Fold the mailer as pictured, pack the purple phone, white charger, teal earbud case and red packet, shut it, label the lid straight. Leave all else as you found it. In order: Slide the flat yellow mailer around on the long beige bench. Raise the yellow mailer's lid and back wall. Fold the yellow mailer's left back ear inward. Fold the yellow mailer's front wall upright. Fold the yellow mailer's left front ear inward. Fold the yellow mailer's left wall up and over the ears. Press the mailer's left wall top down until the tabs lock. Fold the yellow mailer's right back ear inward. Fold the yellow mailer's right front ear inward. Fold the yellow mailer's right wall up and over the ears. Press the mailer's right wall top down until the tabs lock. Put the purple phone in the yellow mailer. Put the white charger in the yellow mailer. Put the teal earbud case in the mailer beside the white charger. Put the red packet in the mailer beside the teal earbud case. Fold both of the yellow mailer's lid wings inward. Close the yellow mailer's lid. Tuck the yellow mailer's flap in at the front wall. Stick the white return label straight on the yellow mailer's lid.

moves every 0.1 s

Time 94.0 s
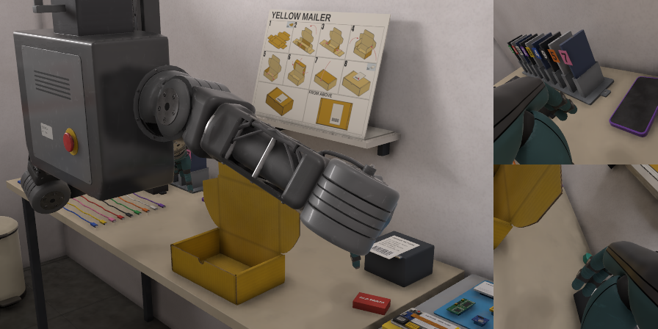C517 R551640552518597516493485599066t515506624i521587625m504588625r487588622e528572436 L452646692518597516523512403096t515512623i524394624m506394625r490460567e371625618

Rt500491501i501510501m501506501r500482495
Rt500486500i502512501m501513501r502458475
Rt500485498i502511499m502516500r502459457
Ri501508498m501512499r500475457
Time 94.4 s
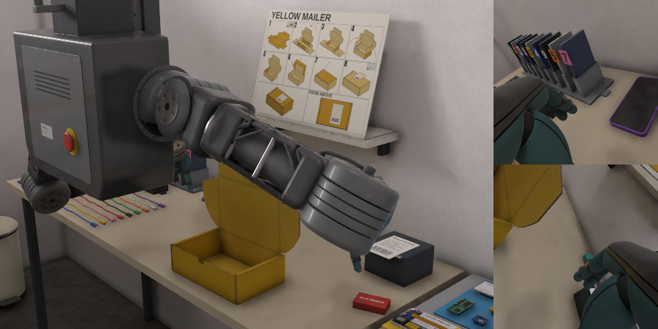C517 R551640552518597516493485599093t515493624i523601626m505600626r489547596e528572436 L452646692518597516523512403096t515512623i524394624m506394625r490460567e371625618

Rm501506499r500494473
Rr501499488
Rr501500494
hold
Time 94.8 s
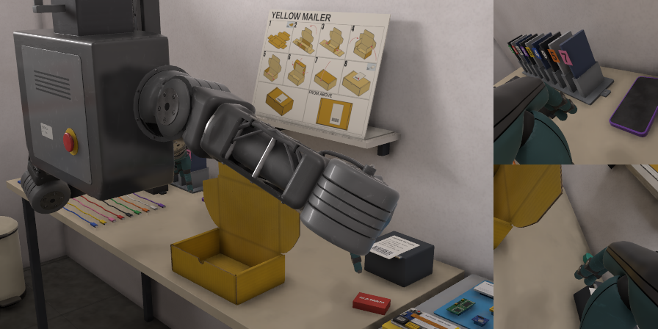C517 R551640552518597516493485599096t515488623i523605625m506606625r490541567e528572436 L452646692518597516523512403096t515512623i524394624m506394625r490460567e371625618

hold
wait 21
R499499501501500500500
R498498503502499500500
R497497505503498501500
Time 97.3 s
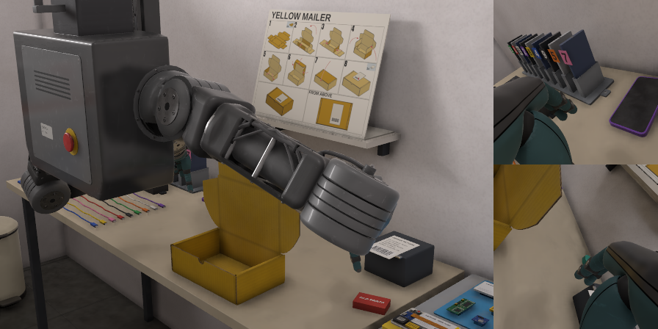C517 R551640553517597518492483598096t515488623i523605625m506606625r490541566e528572436 L452646692518597516523512403096t515512623i524394624m506394625r490460567e371625618

R496496506504497501500
R495495508505496501500
R494493510506496502500
R493491512508495502500
